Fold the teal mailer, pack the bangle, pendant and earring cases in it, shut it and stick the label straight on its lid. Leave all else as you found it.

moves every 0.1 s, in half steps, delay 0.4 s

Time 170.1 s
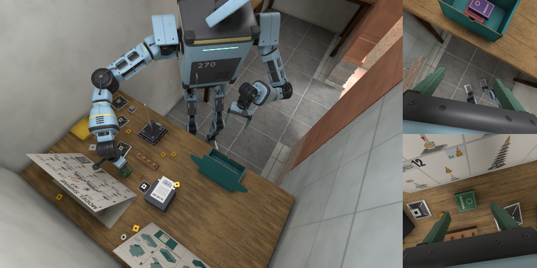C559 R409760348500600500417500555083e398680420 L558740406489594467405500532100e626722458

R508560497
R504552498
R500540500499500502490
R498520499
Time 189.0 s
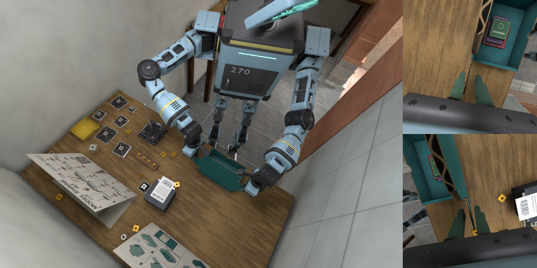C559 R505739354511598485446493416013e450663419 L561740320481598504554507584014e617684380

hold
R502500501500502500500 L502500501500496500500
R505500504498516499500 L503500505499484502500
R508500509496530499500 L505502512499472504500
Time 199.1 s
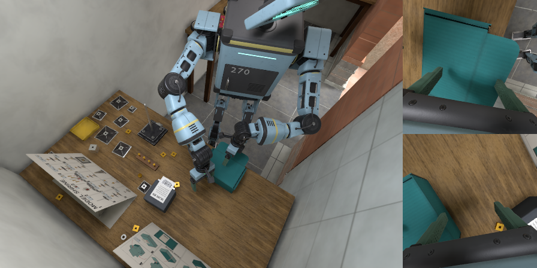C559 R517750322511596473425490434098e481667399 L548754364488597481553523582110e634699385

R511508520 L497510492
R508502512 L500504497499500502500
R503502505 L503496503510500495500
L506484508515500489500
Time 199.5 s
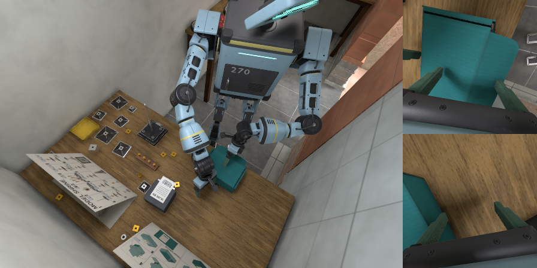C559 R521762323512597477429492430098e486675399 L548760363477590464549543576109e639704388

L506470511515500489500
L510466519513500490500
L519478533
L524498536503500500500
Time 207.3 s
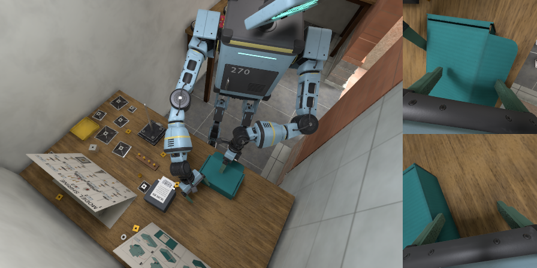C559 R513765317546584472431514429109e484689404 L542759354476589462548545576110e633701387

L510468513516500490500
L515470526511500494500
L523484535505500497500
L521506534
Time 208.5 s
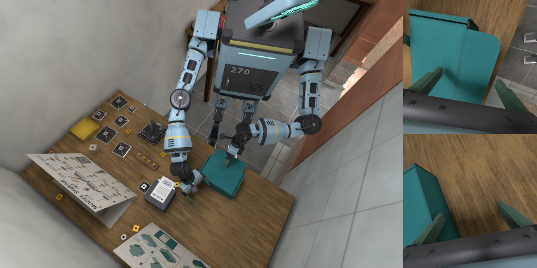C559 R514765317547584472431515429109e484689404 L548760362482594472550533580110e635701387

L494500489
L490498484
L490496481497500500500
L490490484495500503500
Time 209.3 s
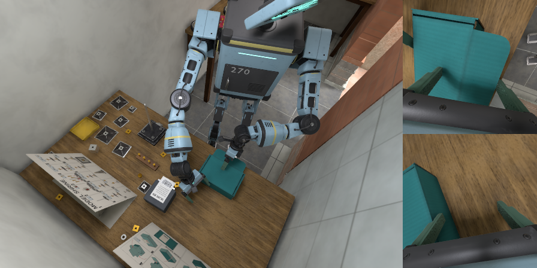C559 R514765317547584472431514429109e484689404 L546759359482594470550535579110e633700386

R503504503 L485484477504500498500
L485488477505500497500
L484488476508500497500
L484490476510500495500
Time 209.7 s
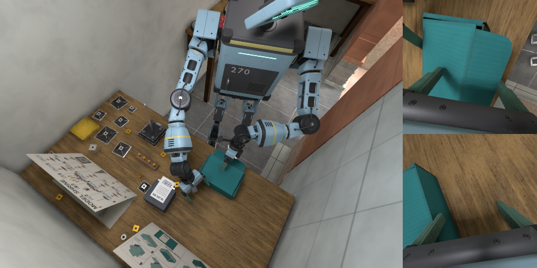C559 R513765317546584472431514429109e484689404 L544756356481593469550536579110e632699385

L484492476510500495496
L484494476511500494500
L484496476511500494490
L484500476508500497500
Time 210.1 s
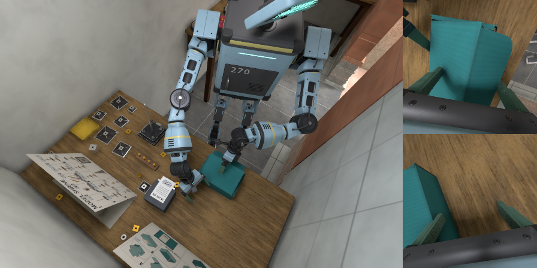C559 R513765317546584472431514429109e484689404 L541754351485596475552529581110e625695384

L486508480507498498490
L484504479500498500482
L487508481495500503490
L490508484489500506490
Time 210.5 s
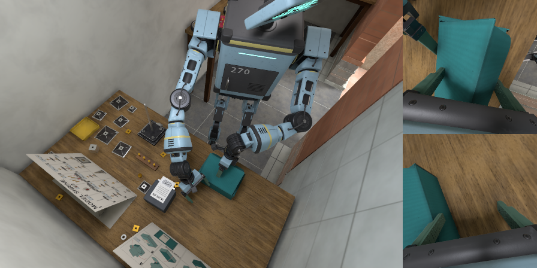C559 R513765317547584472431514429109e484689404 L539752347490598483553519583098e616692384

L492502485485500508489
L495502493490500505496
L498500496497500503500
hold
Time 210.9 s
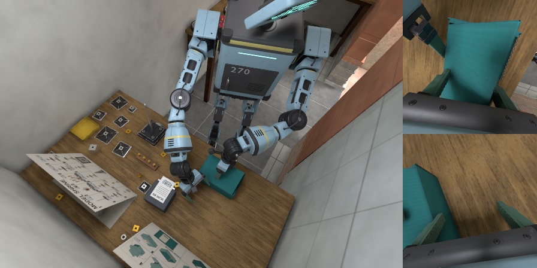C559 R513765318547584472431515429109e484689404 L536754343490598483552520583079e613691385

hold
L503502503507500495504
L506502508518500489516
L508504515522500487500
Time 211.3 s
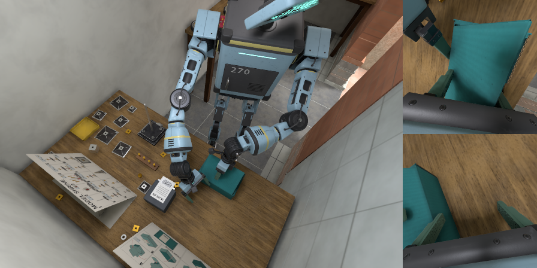C559 R513765318547584472431515429109e484689404 L535754341485596477552527581067e615692384

L510504516522500487515
L511508520520502489500
L513510519518502489512
L513516522519500487500
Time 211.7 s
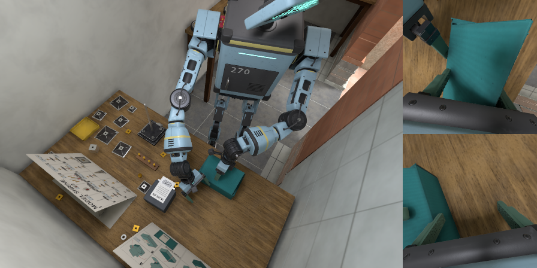C559 R514765318547584472431515429109e484689404 L536754343491598485553518583083e610691385

R497502497 L511520518520500489500
R491496495 L508526512520500489500
R481486494 L508530509518500489500
R469474500e455474506 L506532511513500490500
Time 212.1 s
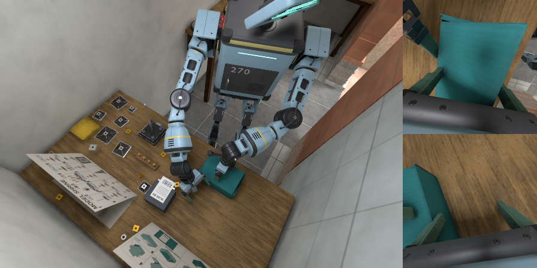C559 R514765318547584472431515429110e484689404 L538754346498600497554503584110e605689386

R459466505 L508530512
R454458511 L508516512
R456454515 L508500512
R463460516 L508482512
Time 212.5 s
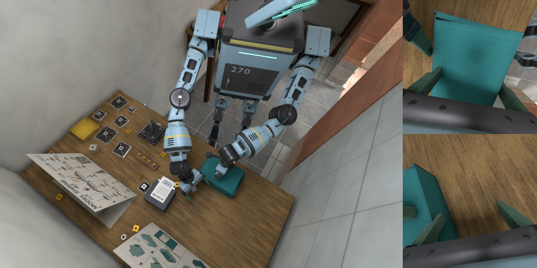C559 R511763318546584472431514429110e480686405 L538754347503600505553494584110e599687388

R475470513 L506470508
R488484508 L503474503
hold
hold
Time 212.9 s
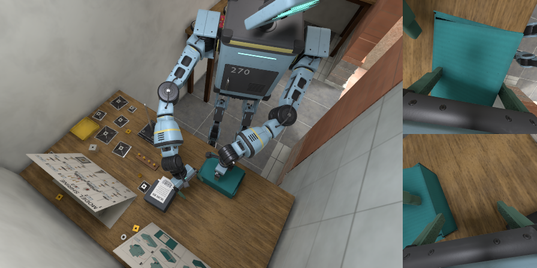C559 R503756321546584472431514429110e468681408 L538754347504600506553493584110e600687387

hold
hold
hold
hold
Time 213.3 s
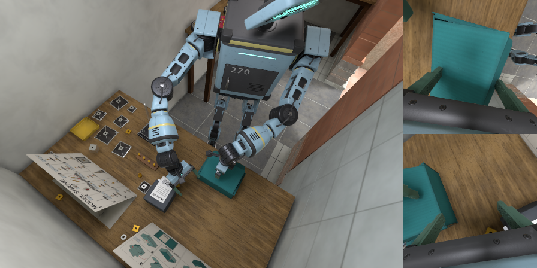C559 R499751323546584472431514429110e464678410 L539749348506599509553489584110e600685387

R502504501 L499504502
hold
hold
hold
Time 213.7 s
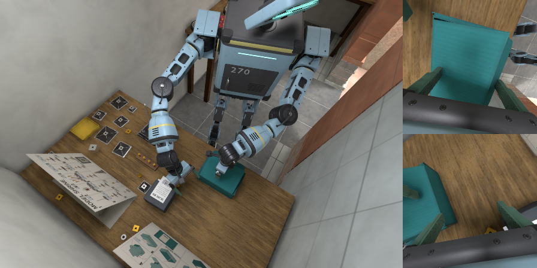C559 R499751323546584472431514429110e464678410 L539749348506599509553489584110e600685387

R510510495 L508498512496500505500e540506484
R520520489 L516492524491500508500
R531526485 L525488532485500508500
R536530483500498500500 L526486538482500511500
R537532482 L524492539480500514500
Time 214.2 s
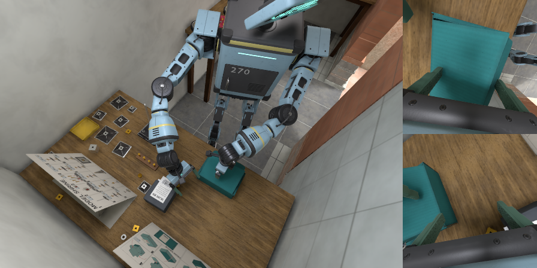C559 R500752323546584471431514429110e465679410 L539749349506599509553489584110e603686385

R540536481 L523502535472500518500
R540532481 L516512524470500519500
R535526487499498502500 L506522511472500518500
R525518495 L500520500481500513500
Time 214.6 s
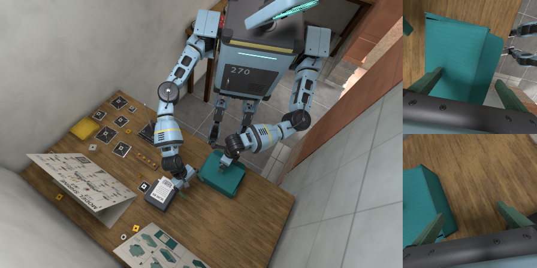C559 R506757319547584472432514428110e472683407 L543747355499600498554502584110e618689382

R516512503 L497512500
R509506505
L498502499500500500500
hold
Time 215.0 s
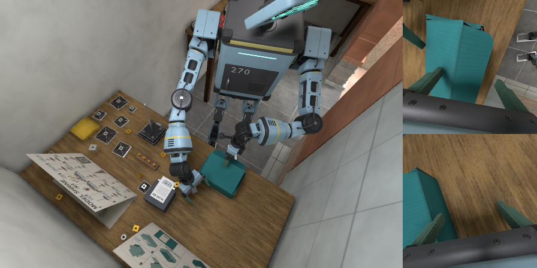C559 R514763316547584472432514428110e487688403 L547749359485596476551529581110e633695383

hold
hold
hold
hold
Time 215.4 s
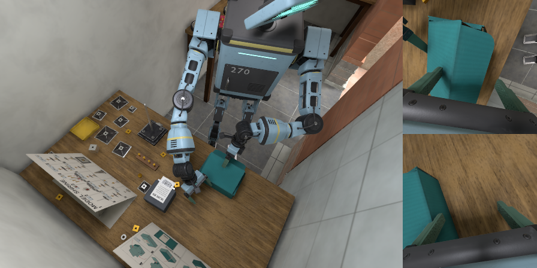C559 R516765316546584472432513427110e487689403 L546750359482595473550533580110e634696384

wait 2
L495502493501500498500
L489504482503500497500
L484506476504500498500
L484508473504500498500
L484508473505500497500
L485506474507500495497
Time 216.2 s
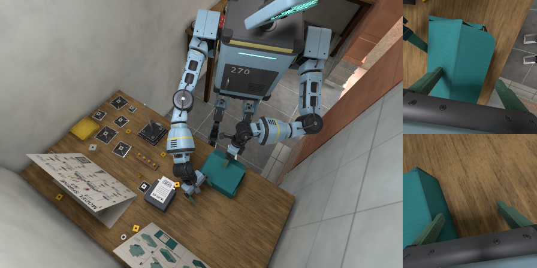C559 R516765316546584472432513427109e487689403 L546751358483595473551532580110e632696384

L484504476510500495500
L484502476510500495492
L484502476507500495500
L487508478505500497490
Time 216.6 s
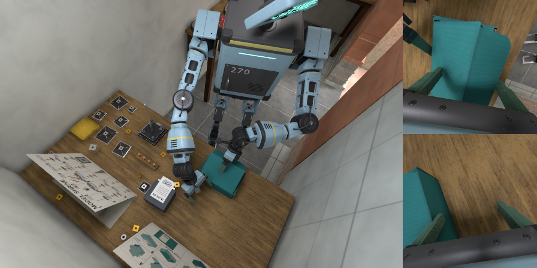C559 R517765316547584472432513427109e487689403 L542752352486596478551527582108e625695384

R502502501 L485504477500500500482
L489508480496500502479
L490508484490500505500
L494508489489500506500
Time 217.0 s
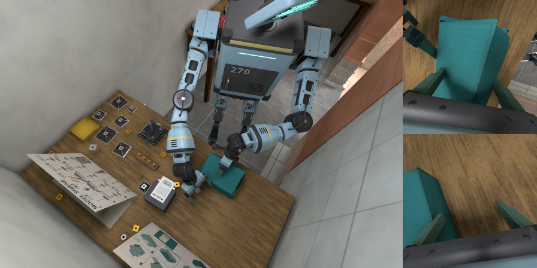C559 R516765316547584472432514428109e487689403 L539753347489598484552520583093e617692384

L497502492497500503500
L500500497507500495500
L502498501513500490500
L502500507519500490508
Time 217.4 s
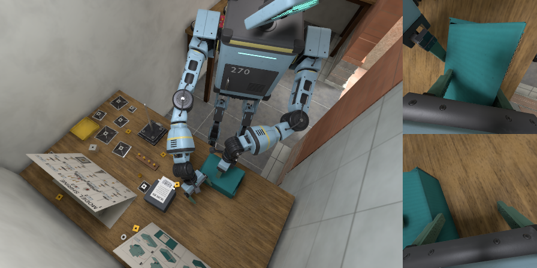C559 R517765317547584472432514428109e487689403 L536754344487597479552525582069e616693384

L505502510519500490500
L505502510516500490506
L505502510513500490500
L505502510511500494497
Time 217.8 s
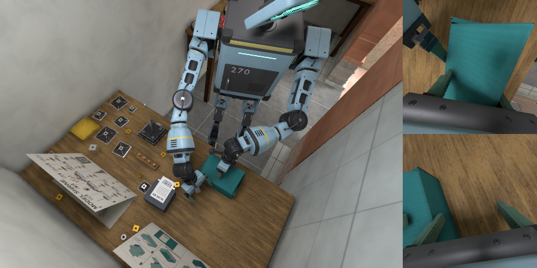C559 R517764317547584472432514428109e487689403 L536754343490598484553519583069e613691384

hold
L502504504504500498500
L502504501504500498496
L502504501503500500508
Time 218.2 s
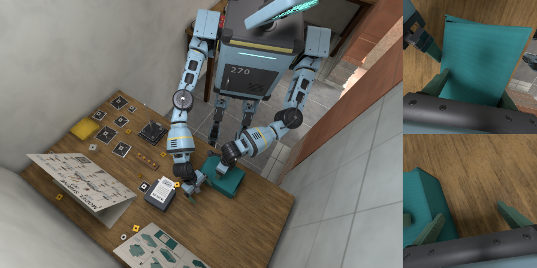C559 R517765317547584473433514428110e487689403 L537753345497600496553505584082e606689386

L503506503501500498500
hold
L502504501
hold
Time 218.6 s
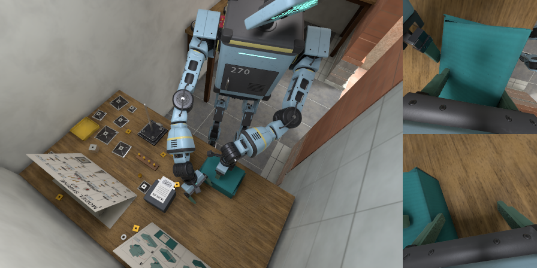C559 R517765317546584472432513427110e487689403 L537753345498600498553503585079e606689386

hold
L503506503504500498503
L503508505505500497509
L506510508507500495500
L506510511507500495503
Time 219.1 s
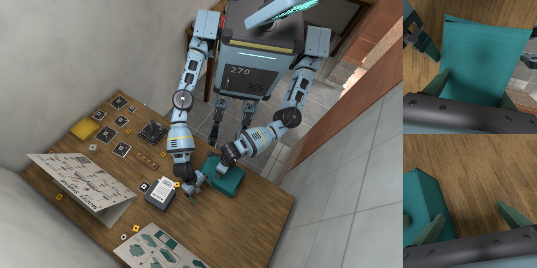C559 R517765317546584472432513427110e487689403 L537753345498600498553503584080e606689386

L506512511508500497500
L506512508508500497500
hold
hold
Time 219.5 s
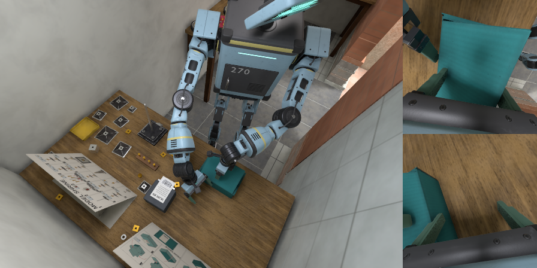C559 R517765317546584472432513427110e487689403 L538754346500600500553500584093e605689386

hold
R486488501 L505508507505500497505
R470474504 L506510511505500497513
R453458512e427464514 L508512512507500495500
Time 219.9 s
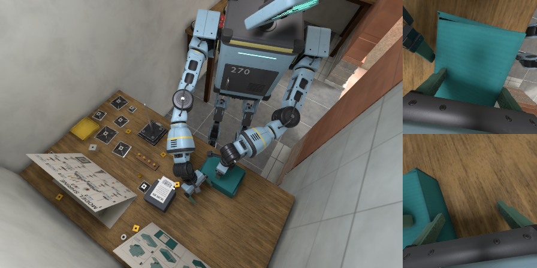C559 R517765317546584472432513427110e487689403 L539754347501600502554498584093e604689386

R448452521e415456522 L506512511507500495503
R451454524e427462524 L506512508510500495500
R463466521501500498500e448474521 L505516507511500494500
R478478510e474484512 L505514504511500494500
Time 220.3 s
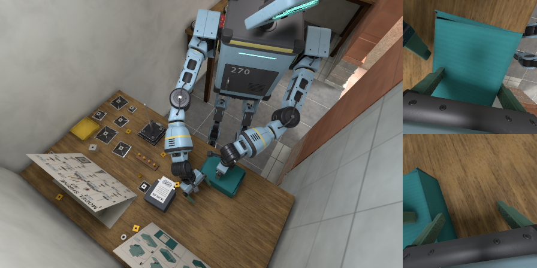C559 R513761317546584472432513427110e477685405 L539755348502600504554496584107e604689386

L505516504510500495500
hold
L505514504505500497500
hold
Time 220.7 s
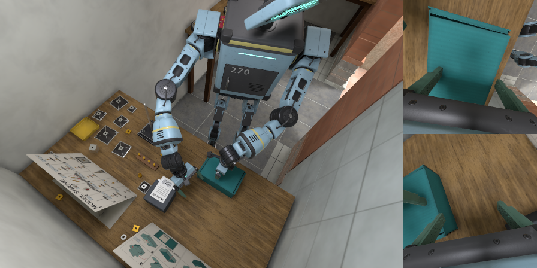C559 R503752322546584472432513428110e465678409 L540757349505599509553490584110e600688388

L505510504
L505494504
L503474505
L502458504
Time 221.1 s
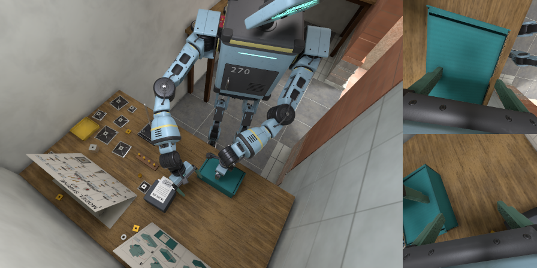C559 R503752322547584472432514428110e466678409 L540757349506599510553488584109e598688389

L502454501
L502474501
hold
hold
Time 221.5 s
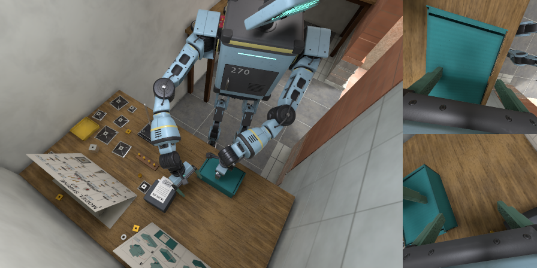C559 R502752322547584472432514428110e465678409 L540753350507599512553486584110e600687387

hold
hold
hold
R486494507495500509500
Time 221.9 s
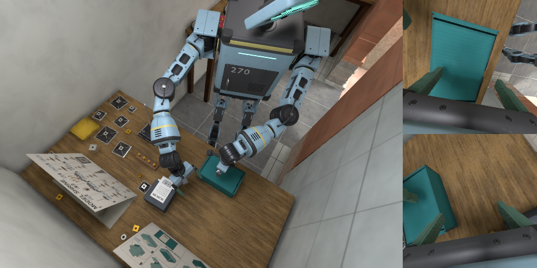C559 R503752322547584472432514428110e466678409 L540748350507599512553486584110e601685386

R473486516487502521483 L500500500
R465482523480502533500
R467486527478502541469
R474492528479502540500e479426506
R478496526481502534500e492440501
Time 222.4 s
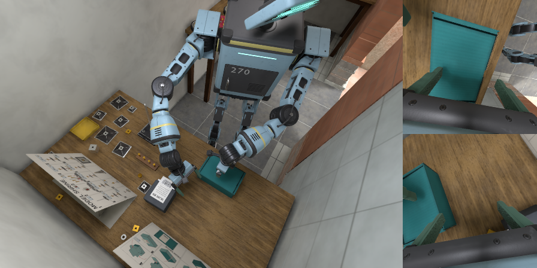C559 R500750323540586468431505428101e460674411 L540748350507599512553486584110e601685386

R479500527483502533478e493462505
R477500530481502531500e487488512
R474504530481500531500e476516522
R471506533479502537485e476532524
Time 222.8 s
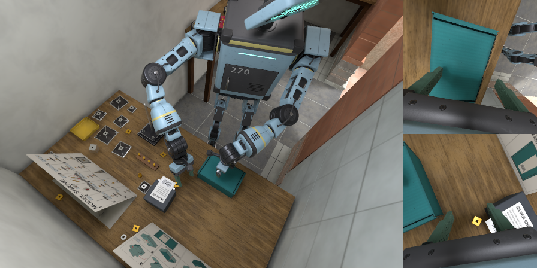C559 R493748330514587453433473430070e455659414 L540748350507599512553486583110e601685386

R470502532475502544500
R470496532470502551500e492542512
R470498535469502555500e498556509
R474494533470502551500e503552505
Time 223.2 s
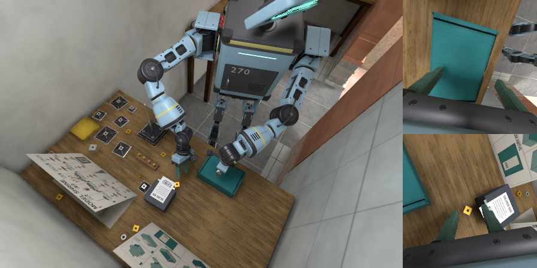C559 R489749336495582443441451435041e452659417 L540748350507599512553486583110e601685386

R481488528475502539500e503542508
R487494521486502525500e501532508
hold
R499502502
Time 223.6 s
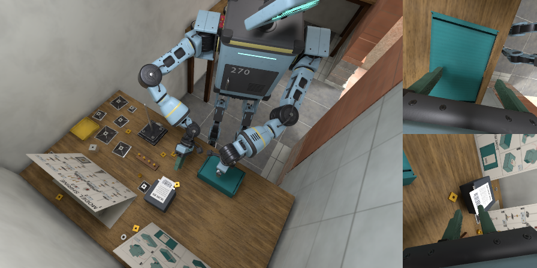C559 R481748344464556426468418453033e449671420 L540748350507599512553486583110e601685386

R500500500499500502500
hold
hold
R494512489496500502500
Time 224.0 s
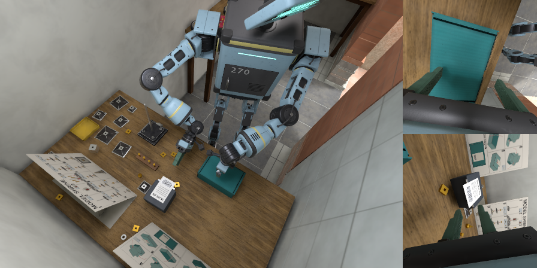C559 R480747347458547423477412459033e449675421 L540748350507599512553486584110e601685386

R488524477490498505500
R483538464485498508500
R480542456482498511500
R480536456485498508500
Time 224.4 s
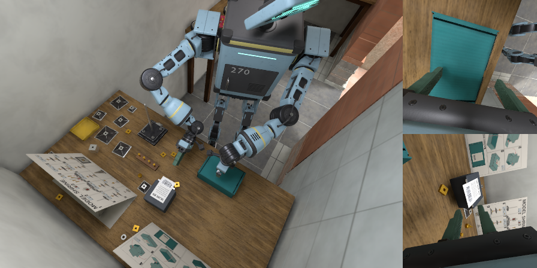C559 R479748346457545422478411460033e450676421 L540748350507599512553486584110e601685386

R480524462490498505500
R482514466e519508490
R485508471e515502489
R487504475e509502492
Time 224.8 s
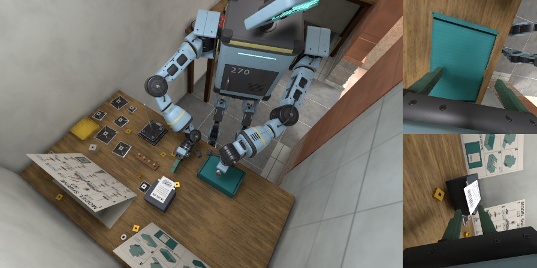C559 R475756337456533417484406471033e456684419 L540748350507599512553486584110e601685386

R489506482500500500489
R494500489
hold
hold
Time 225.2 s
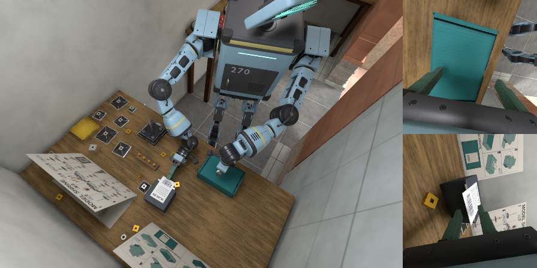C559 R472758331456531416486405472033e459686417 L540748350507599512553486584110e601685386

R502502501500500500489
hold
R500500500500500500489
hold
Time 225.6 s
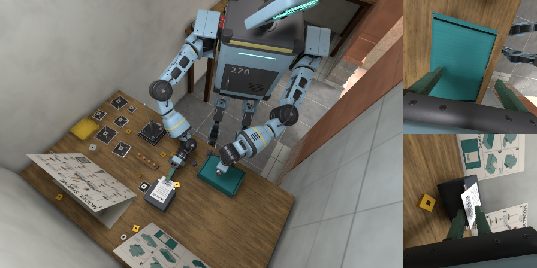C559 R471758329456531416486405473022e460686416 L540748350507599512553486584110e601685386

hold
hold
R502510504
R506504511
